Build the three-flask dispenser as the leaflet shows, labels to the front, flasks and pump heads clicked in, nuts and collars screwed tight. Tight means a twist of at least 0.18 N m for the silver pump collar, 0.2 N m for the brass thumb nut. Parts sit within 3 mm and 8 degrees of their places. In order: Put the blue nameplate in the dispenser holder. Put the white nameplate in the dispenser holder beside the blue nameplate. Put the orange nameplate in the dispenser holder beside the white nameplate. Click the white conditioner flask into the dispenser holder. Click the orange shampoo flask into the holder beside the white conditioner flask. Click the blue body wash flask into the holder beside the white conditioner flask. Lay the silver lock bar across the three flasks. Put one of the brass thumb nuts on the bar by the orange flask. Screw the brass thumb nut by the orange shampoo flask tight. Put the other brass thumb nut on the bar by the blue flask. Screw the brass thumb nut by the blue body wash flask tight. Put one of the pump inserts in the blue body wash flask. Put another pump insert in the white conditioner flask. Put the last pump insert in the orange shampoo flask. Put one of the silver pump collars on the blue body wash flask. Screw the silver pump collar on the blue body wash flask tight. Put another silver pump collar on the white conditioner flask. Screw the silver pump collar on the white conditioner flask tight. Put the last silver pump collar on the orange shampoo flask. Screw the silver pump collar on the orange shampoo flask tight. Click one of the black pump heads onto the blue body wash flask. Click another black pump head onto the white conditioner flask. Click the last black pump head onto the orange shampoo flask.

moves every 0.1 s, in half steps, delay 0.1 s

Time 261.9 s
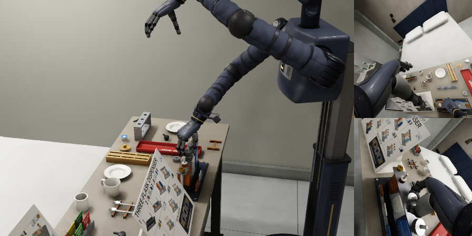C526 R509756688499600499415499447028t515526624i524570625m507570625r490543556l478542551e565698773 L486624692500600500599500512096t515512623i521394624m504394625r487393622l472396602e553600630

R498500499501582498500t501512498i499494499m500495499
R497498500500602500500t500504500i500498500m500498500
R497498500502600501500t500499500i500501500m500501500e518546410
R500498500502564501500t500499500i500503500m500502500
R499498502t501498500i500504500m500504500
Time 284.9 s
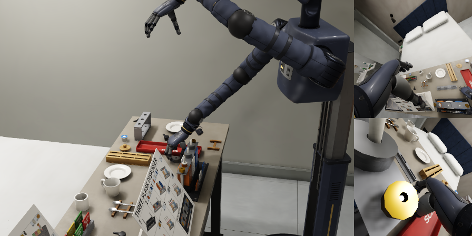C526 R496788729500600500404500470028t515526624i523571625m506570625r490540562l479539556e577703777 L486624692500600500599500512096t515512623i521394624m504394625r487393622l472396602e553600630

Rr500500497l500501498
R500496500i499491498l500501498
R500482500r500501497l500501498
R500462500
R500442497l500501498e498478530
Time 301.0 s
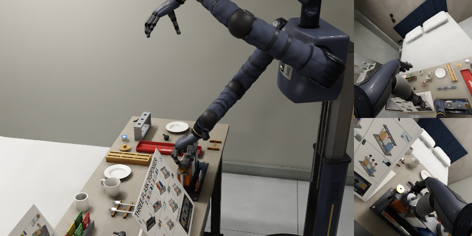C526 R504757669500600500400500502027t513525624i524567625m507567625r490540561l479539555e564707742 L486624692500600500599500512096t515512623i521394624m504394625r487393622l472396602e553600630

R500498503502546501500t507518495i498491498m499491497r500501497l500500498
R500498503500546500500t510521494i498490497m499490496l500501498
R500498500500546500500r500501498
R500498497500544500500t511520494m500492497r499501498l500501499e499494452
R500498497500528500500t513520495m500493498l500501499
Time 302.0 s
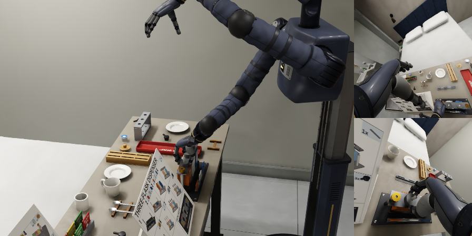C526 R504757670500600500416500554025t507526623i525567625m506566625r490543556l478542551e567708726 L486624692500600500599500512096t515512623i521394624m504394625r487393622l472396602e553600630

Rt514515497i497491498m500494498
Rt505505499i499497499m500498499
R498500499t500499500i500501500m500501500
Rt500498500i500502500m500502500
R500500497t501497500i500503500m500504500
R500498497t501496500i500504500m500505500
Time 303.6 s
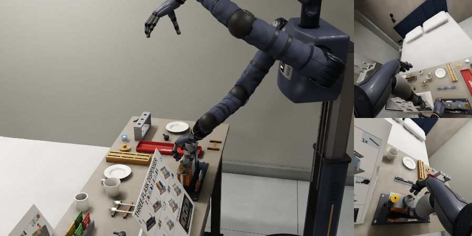C526 R504752669500600500416500554042t514518624i524575625m506575625r490541565l478539558e566708726 L486624692500600500599500512096t515512623i521394624m504394625r487393622l472396602e553600630

R500436500
R500454500e482488500
R500476500
hold
hold
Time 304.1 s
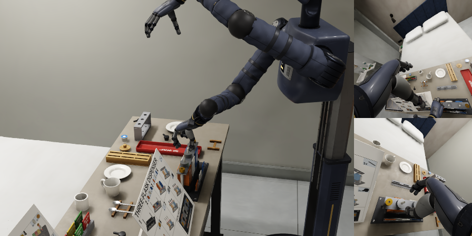C526 R504738669500600500416500554042t515518624i524575625m506575625r490540566l479539559e562705727 L486624692500600500599500512096t515512623i521394624m504394625r487393622l472396602e553600630

hold
hold
B500500505
B500500514
B500500525
R501500496 B500500534
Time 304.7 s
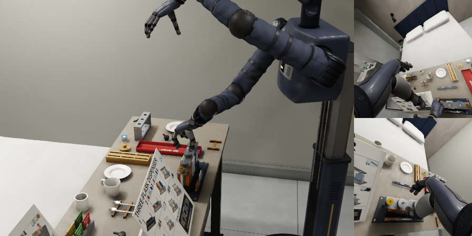C526 R504738667500600499415500553042t515518624i524575625m506575625r490540566l479539559e562705725 L486624690500600500599500514096t515512623i521394624m504394625r487393622l472396602e554600629

L501500493 B500500543
R501500496 B500500551
B500500559
L501498498 B501500565
R501498498 B501500570
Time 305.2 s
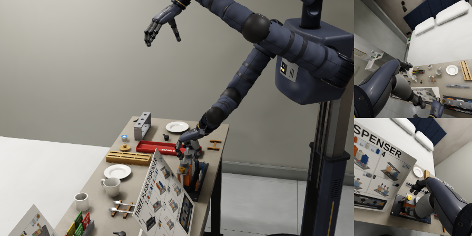C526 R509738645500600500407500538042t515518624i524575625m506575625r490540566l479539559e556705712 L487624663500600500595500531096t515512623i521394624m504394625r487393622l472396602e565600615

B500500574
L503500497 B500500578
R503500500 B501500580
B501500580
B500500580
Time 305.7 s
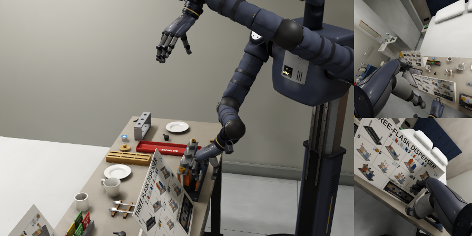C526 R525738610500600500401500510042t515518624i524575625m506575625r490540566l479539559e550705687 L499624621500600500583500556096t515512623i521394624m504394625r487393622l472396602e586600597

B500500578
B501500574
B501500569
B500500564
B500500558
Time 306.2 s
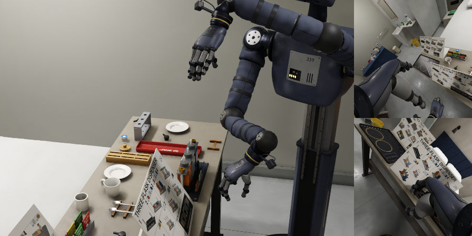C526 R550738581500600500402500481042t515518624i524575625m506575625r490540566l479539559e553705663 L522624585500600500563500578096t515512623i521394624m504394625r487393622l472396602e612600587

L499498504 B500500550
B500500542
L497500503 B500500533
R497498503 B501500523
L496500502 B501500513
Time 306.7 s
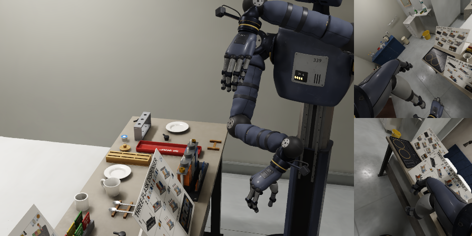C526 R570738567500600500407500464042t515518624i524575625m506575625r490540566l479539559e557705648 L541623566500600500548500588096t515512623i521394624m504394625r487393622l472396602e630600584

R496500502 L495500503 B501500504
B506500498
B515500494
B524500491
B531500488
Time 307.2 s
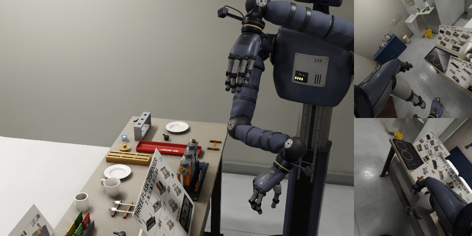C526 R570737565500600499407500462042t515518624i524575625m506575625r490540566l479539559e556705644 L541623563500600500547501588096t515512623i521394624m504394625r487393622l472396602e630600582

B539499485
B546499483
B552499483
B557499481
B561499479
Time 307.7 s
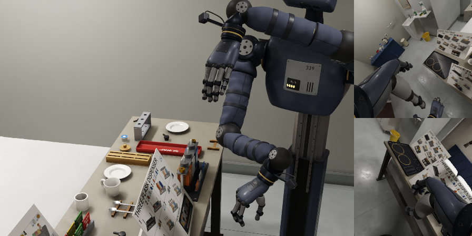C526 R555738551500600500406500467042t515518624i524575625m506575625r490540566l479539559e543705629 L526623550500600500551500586096t515512623i521394624m504394625r487393622l472396602e613600563

R497502497 B564499478
B566499477
B566498476
B565498477
B563499479
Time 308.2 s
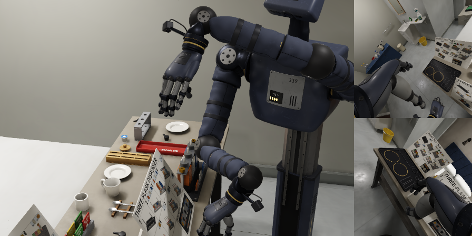C526 R523738526500600500403500476042t515518624i524575625m506575625r490540566l479539559e522705607 L495624528500600500559500581096t515512623i521394624m504394625r487393622l472396602e585600535

B560499481
B555499480
B550499482
R503498503 B544499485
B537499487
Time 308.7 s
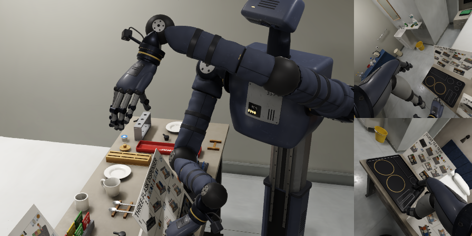C526 R498738508500600500401500483042t515518624i524575625m506575625r490540566l479539559e500705589 L470624513500600500564500576096t515512623i521394624m504394625r487393622l472396602e559600512

B529499491
B521500494
B513500497
hold
hold
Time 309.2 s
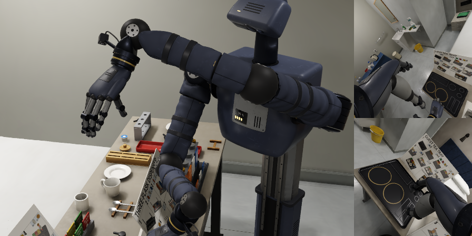C526 R483738499500600500401500487042t515518624i524575625m506575625r490540566l479539559e490705581 L454624504500600500567500574096t515512623i521394624m504394625r487393622l472396602e546600502

hold
hold
hold
hold
hold
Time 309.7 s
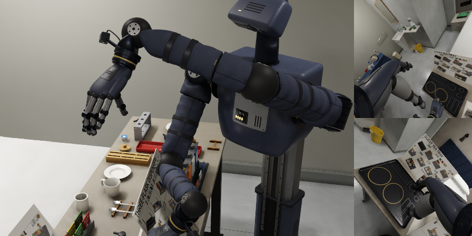C526 R483738500500600499401500487042t515518624i524575625m506575625r490540566l479539559e490705581 L455623505500600500567500574096t515512623i521394624m504394625r487393622l472396602e546600502

hold
hold
hold
R486504507500486500500
R471510515500470500500
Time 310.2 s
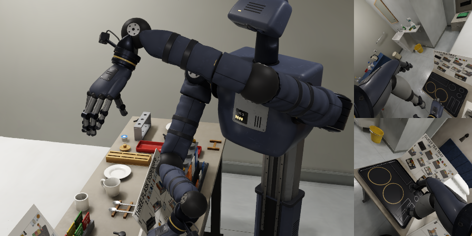C526 R483738500500600500401500487042t515518624i524575625m506575625r490540566l479539559e490705581 L455623505500600500568500574096t515512623i521394624m504394625r487393622l472396602e546600502

R452516525500452500500
R439520532500436500500
R428524539500426500500e414482602
R424526540498420499500e411466605
R421526541500416497500e418452601
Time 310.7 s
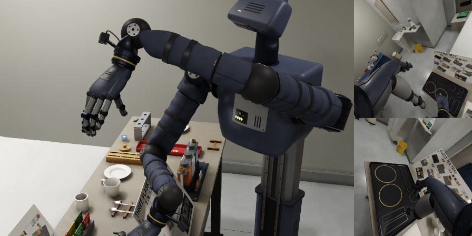C526 R470743506500600500419500442042t515518624i524575625m506575625r490540566l479539559e474705600 L455624505500600500568500574096t515512623i521394624m504394625r487393622l472396602e546600502

R423528542501418498500e426444587
R429526544498422499500e438440571
R437524546498426499500
R446520546498432499500
R455518543498438499500e466452521
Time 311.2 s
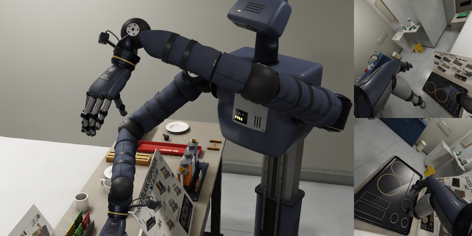C526 R450750518500600501480501402042t515518624i524575625m506575625r490540566l479539559e456690621 L455623505500600500568500574096t515512623i521394624m504394625r487393622l472396602e546600502

R461518543498440499500e477466512
R467520548498440499500e490484505
R473520553498436499500
R478520560500430500500
R486522569500424500500
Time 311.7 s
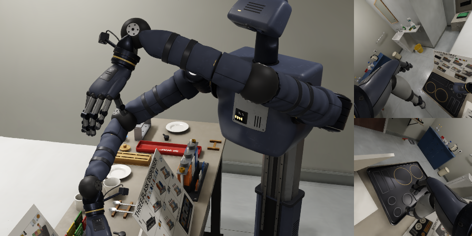C526 R440755531500600500537500407042t515518624i524575625m506575625r490540566l479539559e451683624 L455623505500600500568500574096t515512623i521394624m504394625r487393622l472396602e546600502

R492524577500418500500
R500526584500416500500
R509524589501416498500
R515526597501416498500
R519526602502416501500e494492516
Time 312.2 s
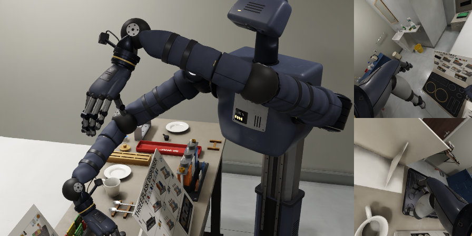C526 R439762553500600499591500458042t515518624i524575625m506575625r490540566l479539559e451684622 L455624505500600500568500574096t515512623i521394624m504394625r487393622l472396602e546600502

R522526607502416501500e494490526
R520526606503416500500e498492527
R522528605503418500500e500492531
R519528592502426501500
R514528570502442501500
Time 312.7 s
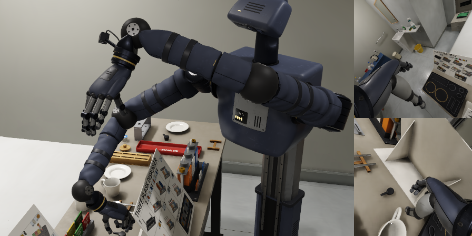C526 R444769580500600499594500533042t515518624i524575625m506575625r490540566l479539559e450682629 L455623505500600500568500574096t515512623i521394624m504394625r487393622l472396602e546600502

R509532542503464500500
R504536519503484500500
R502530507
R500514503
hold
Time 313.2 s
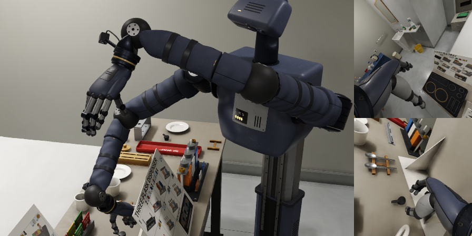C526 R446778591500600500580500560042t515518624i524575625m506575625r490540566l479539559e452684631 L455624505500600500568500574096t515512623i521394624m504394625r487393622l472396602e546600502

R500500500
hold
hold
hold
hold
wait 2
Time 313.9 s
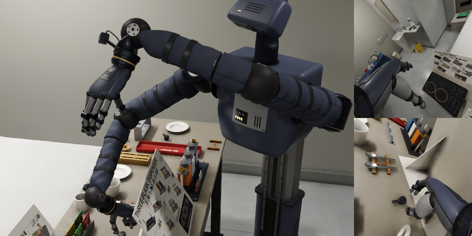C526 R446778591500600500580500560042t515518624i524575625m506575625r490540566l479539559e452684631 L455624505500600500568500574096t515512623i521394624m504394625r487393622l472396602e546600502

R495508503
R491520508
R491528511
R491532511499502502500t500504500i500496500m500497500
R495530506t500512500i500488500m500489500
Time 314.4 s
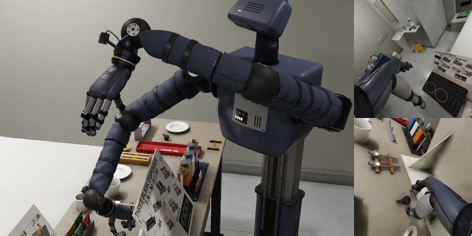C526 R444783593500600500580500559041t515518624i524575625m506575625r490540566l479539559e453686629 L455624505500600500568500574096t515512623i521394624m504394625r487393622l472396602e546600502

R499522502500500500500
R501512498t500504500i500496500m500496500
Rt501505499i499498500m500498500
Rt502512496i499495498m500496498r500500498l500500498
Rt502519494i498490497m500492497r500500497
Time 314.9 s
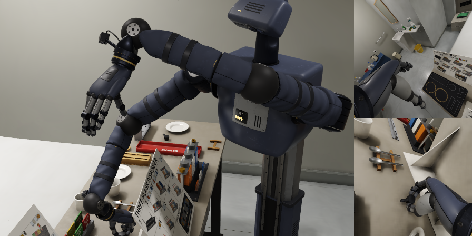C526 R444787593500600500581500559022t515528624i524566626m506566625r490540566l479539559e455688627 L455624505500600500568500574096t515512623i521394624m504394625r487393622l472396602e546600502

Rl501500497
Ri499489497m500492497r500500497
Rr500500497l501501498
Rl500500498
R500496500i498490497r500500497l500500498
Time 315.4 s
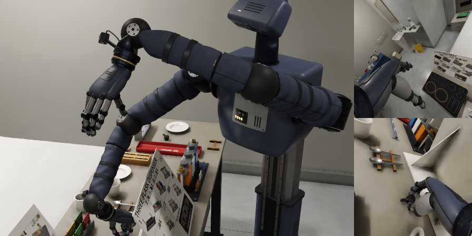C526 R444787593500600500581500559019t515530624i524565625m507565624r490540561l479540555e455688627 L455624505500600500568500574096t515512623i521394624m504394625r487393622l472396602e546600502

R500480500
R500458500r500501497l500501498
R499434502
R500418500
R500410500r500501499l500501498e479450537
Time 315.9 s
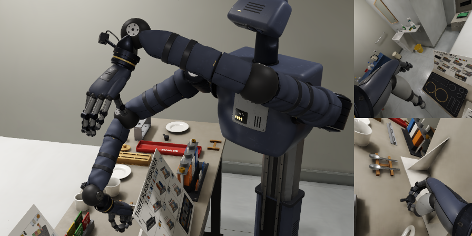C526 R444776593500600500581501559019t515530624i524565625m507565624r490540558l479541552e452684632 L455624505500600500568500574096t515512623i521394624m504394625r487393622l472396602e546600502

R500410500
R502410501
R502410501r499501499
R500402500
R500394500
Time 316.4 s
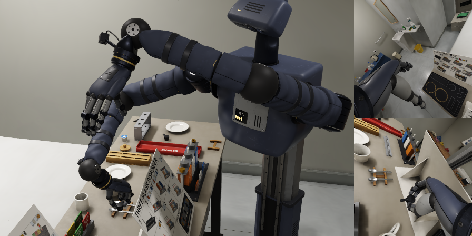C526 R444751594499600500581501559019t515530624i524565625m507565624r490542556l478542551e448671642 L455624505500600500568500574096t515512623i521394624m504394625r487393622l472396602e546600502

R500386500
R500384500
R500388500
R500398500
R500422500e495470506
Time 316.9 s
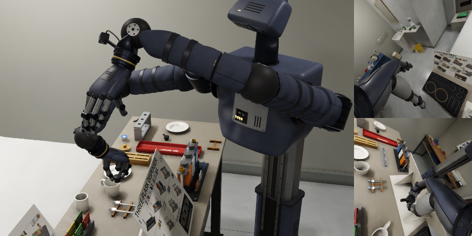C526 R444720594499600500581501559019t515530624i524565625m507565624r490542556l478542551e446660649 L455624505500600500568500574096t515512623i521394624m504394625r487393622l472396602e546600502

R501450498
R500476500
hold
R498500499
hold
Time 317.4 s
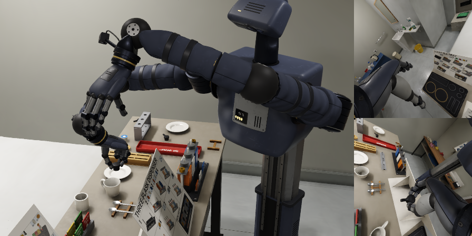C526 R444711594500600500581500559019t515530624i524565625m507565624r490542556l478542551e446655650 L455624505500600500568500574096t515512623i521394624m504394625r487393622l472396602e546600502

B500500501
B500500508
B500500521
R503500497 L503500497 B500500536
B500500548
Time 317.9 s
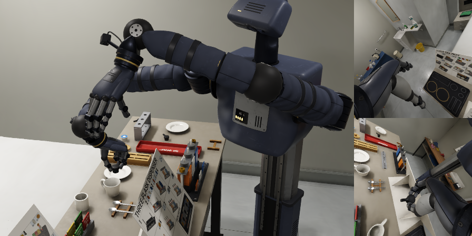C526 R444711589500600500578500562019t515530624i524565625m507565624r490542556l478542551e444655646 L458623501500600500564500576096t515512623i521394624m504394625r487393622l472396602e548600501

L505500491 B500500559
R504498495 L505500494 B500500567
B500500571
B500500572
L502498501 B500500570
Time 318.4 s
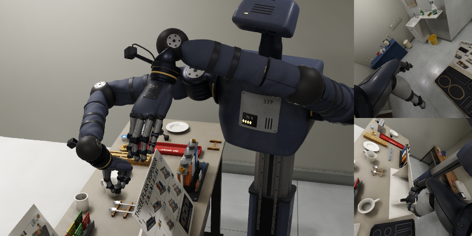C526 R449711561500600500563500577019t515530624i524565625m507565624r490542556l478542551e436656616 L481624477500600500547500588096t515512623i521394624m504394625r487393622l472396602e570600497

B500500565
B500500556
L500500503 B500500545
B500500533
R497500503 L496500505 B500500519
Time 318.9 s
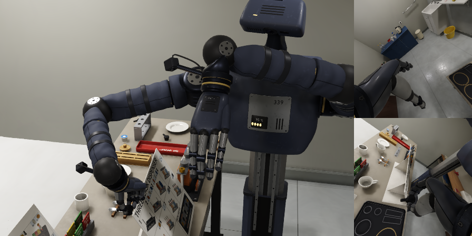C526 R461711531500600500543500590019t515530624i524565625m507565624r490542556l478542551e435656583 L513624458500600500524500597096t515512623i521394624m504394625r487393622l472396602e593600499

R496500505 B499500506
L495498503 B494500499
R497500503 B486500498
B478500499
L504496511 B470500500
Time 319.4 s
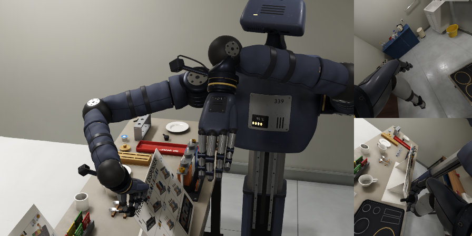C526 R462711533500600500541500591019t515530624i524565625m507565624r490542556l478542551e436655582 L515624460500600500522500597096t515512623i521394624m504394625r487393622l472396602e596600503

B463500500
B456500500
B450500500
L500498503 B445500500
B440500500
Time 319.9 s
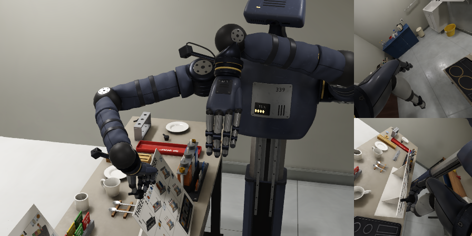C526 R467711553500600500541500591019t515530624i524565625m507565624r490542556l478542551e441655603 L520624481500600500522500597096t515512623i521394624m504394625r487393622l472396602e601600523

B436500501
Rt501516495m499492497r500501499 B433500501
B431500500
B429500500
B429500500
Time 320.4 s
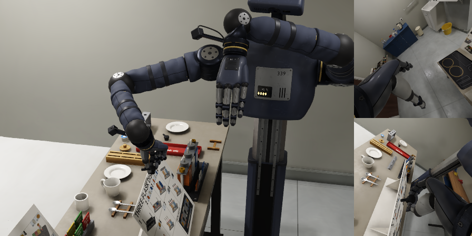C526 R476711591500600500541500591019t515530624i524565625m506565624r490543556l478542551e449655637 L529623519500600500522500597096t515512623i521394624m504394625r487393622l472396602e609600558

B430500500
B431500500
B432500501
B436500501
B440500500
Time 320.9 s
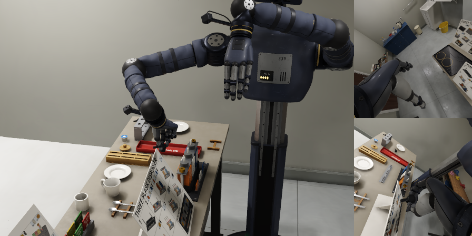C526 R485711628500600500541500591019t514530624i524565625m506565624r490543556l478542551e457655674 L538623556500600500522500598096t515512623i521394624m504394625r487393622l472396602e618600595

B444500500
B450500500
B456500500
B463500500
B470500500
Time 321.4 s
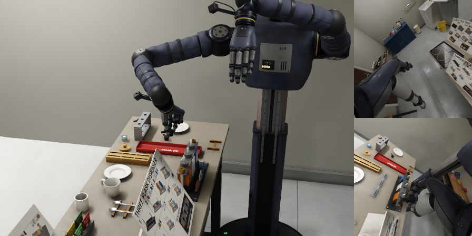C526 R491711655500600500541500591019t514530624i524565625m506565624r490543556l478542551e464655703 L544623584500600500522500598096t515512623i521394624m504394625r487393622l472396602e624600623

B477500500
B484500500
B493500500
B499500497
B500500489
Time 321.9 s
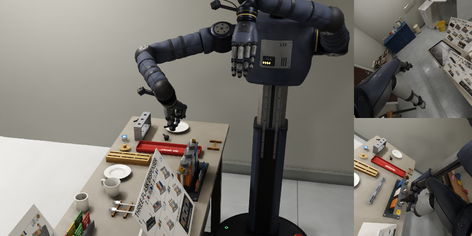C526 R493710664500600500541500591019t514530624i524565625m506565624r490543556l478542551e466655713 L546623593500600500522500598096t515512623i521394624m504394625r487393622l472396602e627600634

B500500477
R499500504 B500500466
L497496510 B500500457
R496500507 L495498509 B500500449
B500500441
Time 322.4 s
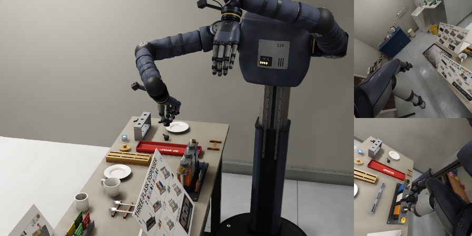C526 R486711677500600500551500586019t514530624i524565625m506565624r490543556l478542551e465655727 L530623600500600500533500594096t515512623i521394624m504394625r487393622l472396602e617600633

L498502499 B500500434
B500500429
B500500425
R502498504 B500500422
L500498506 B500500421
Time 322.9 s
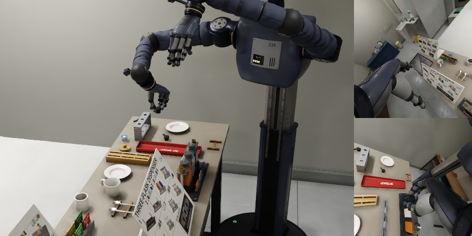C526 R476711710500600500572500570019t514530624i524565625m506565624r490543556l478542551e469655762 L499624624500600500557500582096t515512623i521394624m504394625r487393622l472396602e592600633

L500498503 B500500421
B500500423
B500500426
B500500430
B500500436
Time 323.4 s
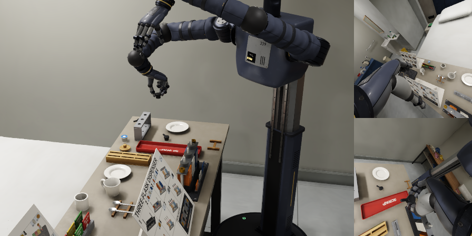C526 R476711749500600500589500546019t514530624i524565625m506565624r490543556l478542551e485655801 L472624660500600500578500563096t515512623i521394624m504394625r487393622l472396602e564600641

B500500443
L503500497 B500500452
R500500497t500516495 B500500461
L502500494 B500500471
R501498496 B500500481
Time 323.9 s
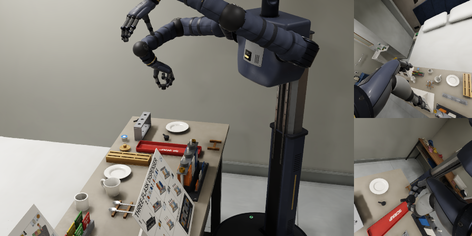C526 R482711773500600500596500529019t514530624i524565625m506565624r490543556l478542551e501655824 L462624686500600500588500547096t515512623i521394624m504394625r487393622l472396602e547600651

R501498496 B500500491
L502500494
R500500497
hold
L500498500
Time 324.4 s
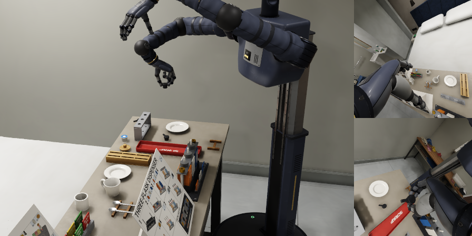C526 R483711775500600500597500526019t513530624i524564625m506565624r490543556l478542551e505655827 L461624689500600500590500545096t515512623i521394624m504394625r487393622l472396602e545600653

hold
Rt502516495
hold
hold
R506506487500514500500
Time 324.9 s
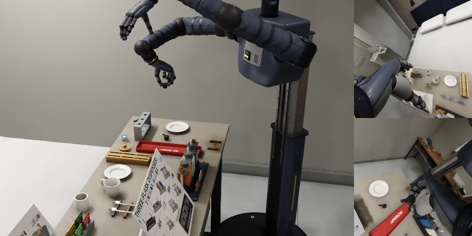C526 R483711775500600500597500526019t513530624i524564625m506565624r490543556l478542551e505655827 L461623689500600500590500545096t515512623i521394624m504394625r487393622l472396602e545600653

R513512472500530500500
R520520454500550500500
R526526441500566500500
R530530431500576500500
R534534426499582502500t503516495
